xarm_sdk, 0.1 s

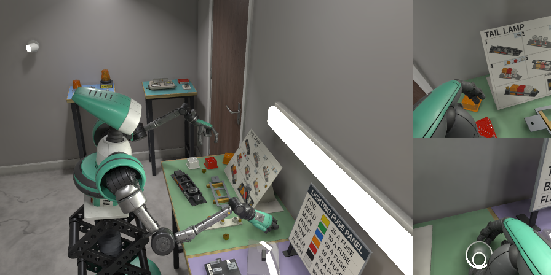R 654 -333 27, 38 41 -83, 75 -66 1, 46, tips 15 16 124, 24 76 125, 6 76 125, -10 40 66, -21 39 60. L 552 219 172, 2 -45 -89, -100 -4 0, 69, tips 15 -5 124, 24 -89 126, 6 -89 126, -10 -40 66, -21 -39 60. Base. Camera 9 -1458 1124, 27 84 -46, 96 -29 2
right.set_servo_cartesian([654.0, -332.8, 26.8, 179.3, -34.2, 48.8])
right.set_gripper_position(405)
right.move_thumb(15.0, 15.6, 124.4)
right.move_index(23.7, 76.5, 125.0)
right.move_middle(6.1, 76.2, 125.2)
right.move_ring(-10.1, 40.0, 66.4)
right.move_little(-21.0, 38.7, 59.7)
left.set_servo_cartesian([551.8, 218.6, 171.9, -179.8, -27.0, -87.8])
left.set_gripper_position(608)
left.move_thumb(14.7, -5.0, 124.4)
left.move_index(23.8, -88.7, 125.6)
left.move_middle(6.4, -88.7, 125.5)
left.move_ring(-9.6, -39.9, 66.1)
left.move_little(-20.9, -38.7, 59.8)
base.move(0.0, 0.0, 0.0)

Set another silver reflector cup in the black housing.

right.set_servo_cartesian([654.2, -332.7, 26.7, 179.3, -34.2, 48.8])
right.set_gripper_position(253)
right.move_thumb(16.0, 31.6, 121.4)
right.move_index(22.7, 70.5, 124.0)
right.move_middle(6.1, 69.2, 123.2)
right.move_ring(-10.1, 40.0, 63.3)
right.move_little(-21.0, 38.7, 56.7)
left.set_servo_cartesian([551.8, 218.6, 171.8, -179.8, -27.0, -87.8])
left.set_gripper_position(607)
left.move_thumb(14.7, -5.3, 124.4)
left.move_index(24.1, -89.2, 125.5)
left.move_middle(6.6, -89.1, 125.5)
left.move_ring(-9.6, -39.9, 65.5)
left.move_little(-20.7, -38.6, 59.8)
